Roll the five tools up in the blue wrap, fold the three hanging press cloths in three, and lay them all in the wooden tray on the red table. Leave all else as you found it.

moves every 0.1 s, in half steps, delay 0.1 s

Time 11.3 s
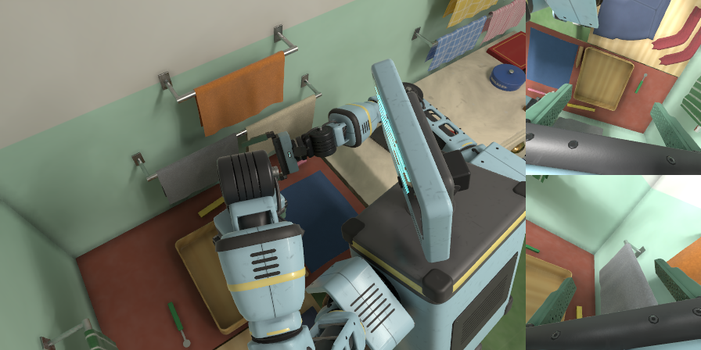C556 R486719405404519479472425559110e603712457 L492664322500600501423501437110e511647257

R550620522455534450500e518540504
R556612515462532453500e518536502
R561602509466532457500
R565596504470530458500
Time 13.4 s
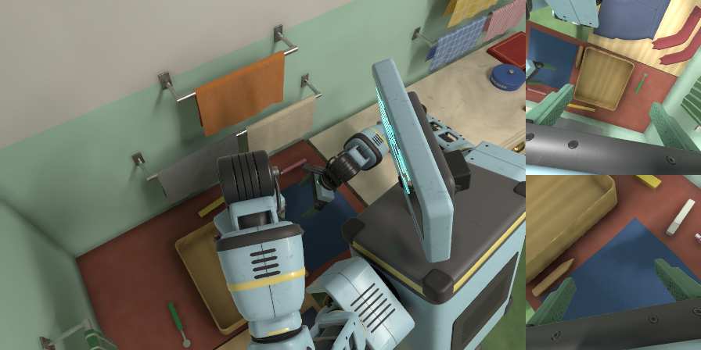C556 R526776409447585498496500600110e614733458 L492666323500600501423501437106e510647258

R479512514498498504500 L483552558e468500527
R473514516500500504496 L480566570500502500493e459500536
R471514517500498504500 L482570572500502500500e457502540
R473516516500498504496 L484574570500504500493e449510543
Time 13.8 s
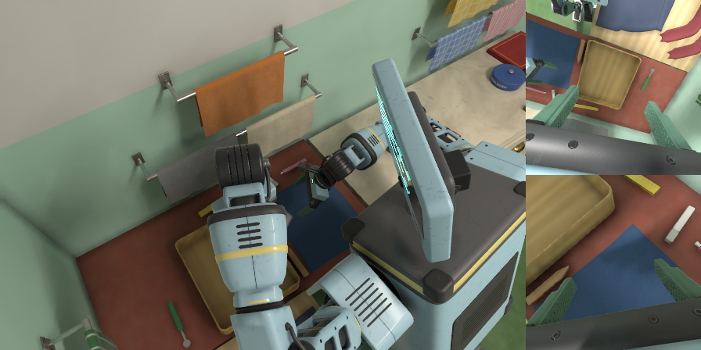C556 R521779412445583497495500600106e614735457 L488679337500600500422500438092e502647266

R473514516500498504500 L488572565e453510542
R471514517498498504500 L489572563502502500493e459508542
R473514514498498504500 L493574559502502500500e463510541
R473514516500498504497 L497576554502504500493e457518542
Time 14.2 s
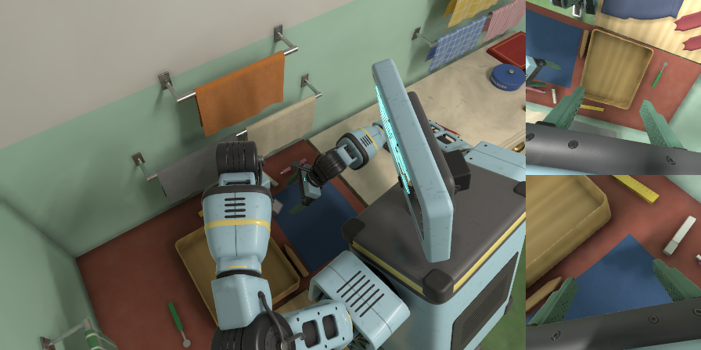C556 R515782415443582496494500600105e613736456 L486693350500600500420500440078e495649273

R473514516 L502576548e463516541
R473512514500498502500 L506576544500502500493e475508538
R475512514498498504500 L511576537500502500500e477510538
R475512516498498504497 L515574533502502500494e469522535
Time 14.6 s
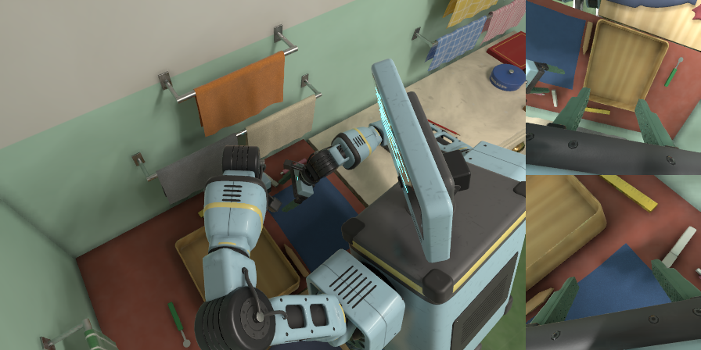C556 R509785419441581495492500600102e610738455 L487712361500600499419500441064e486652285

R473510514 L518576527502502500500e473520530
R473510512500498502500 L522578518500502500496e483512532
R473510514500498504500 L525578516500502500500e485510535
R475510516500498504497 L527578516502502500495e473524536
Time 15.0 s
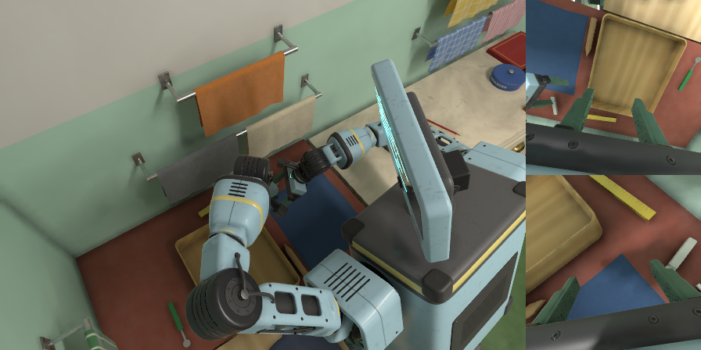C556 R503788422439579494490500600099e607739453 L492730366500600499418500443054e481655293

R475510514 L529578516502504500500e471528539
R473510512500498502500 L531578513500504500496e470534543
R473510512 L535580511500502500500e468544547
R475508514500498502500 L537580511502502500496e470546547
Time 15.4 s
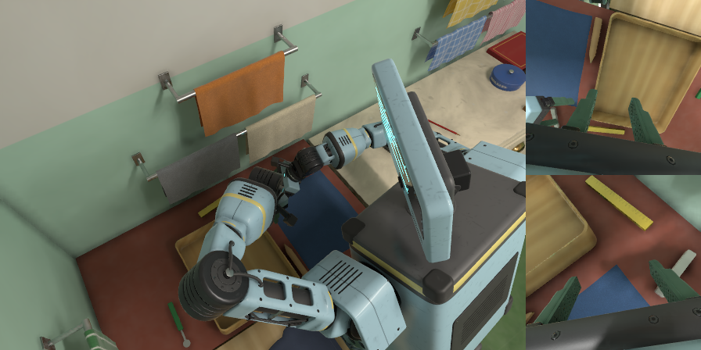C556 R498790425439579493489500599096e605739452 L498745368500600499417500444045e476660300

R475508512 L539580509e468556549
R475508512500500504496 L541580505500502500495e466568549
R475510510498498504500 L544582500e468576549
R475510512 L548584500502502500496e476572552
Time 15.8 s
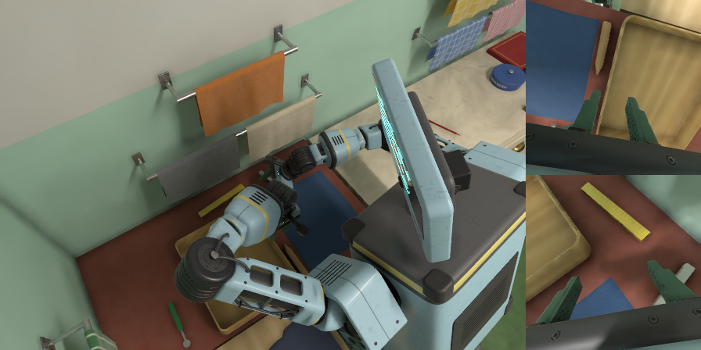C556 R492792428437577492487501599092e600740449 L508765370500600499416499445036e468677315

R475506512500498502500 L552584496e487564557
R477506512e491502493 L551580492e493570555
R481506510e485500489 L543562490500502498500e496560543
R484500505500498502497 L532542493e498536528
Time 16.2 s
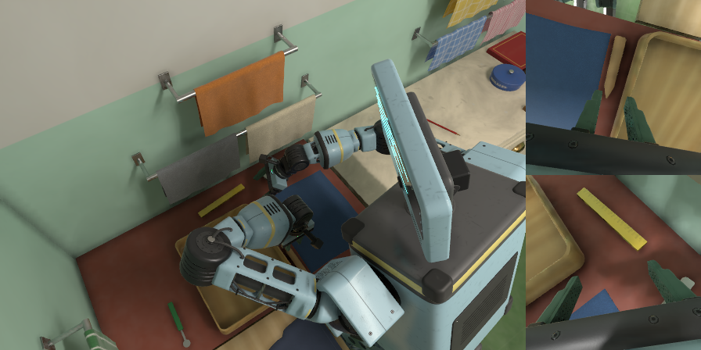C556 R487793431437577491486500599092e596740446 L519782368500600499415500447032e466692326

L516522495
R500504500500500500500 L506508497500500500497
L500500500500500500497
hold
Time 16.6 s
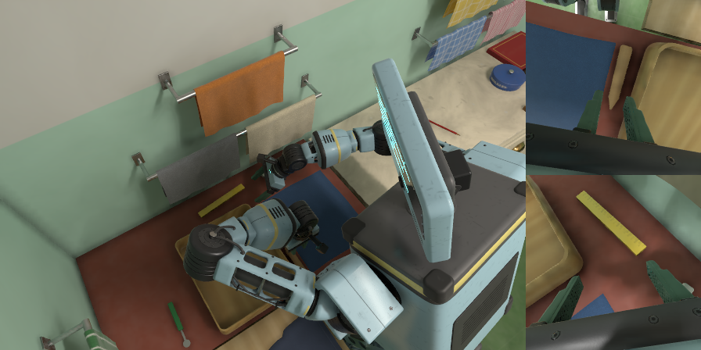C556 R486793431436576490486500599089e596740446 L521785368500600500415500447029e466694329

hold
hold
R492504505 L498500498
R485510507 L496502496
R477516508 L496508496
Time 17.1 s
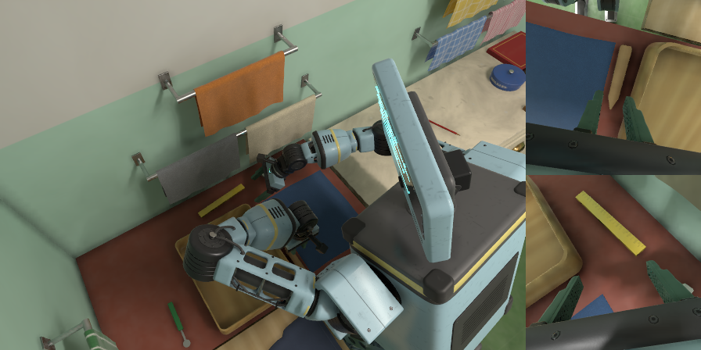C556 R485794432436576491486500599089e594740444 L521785368500600500415500447029e466694328

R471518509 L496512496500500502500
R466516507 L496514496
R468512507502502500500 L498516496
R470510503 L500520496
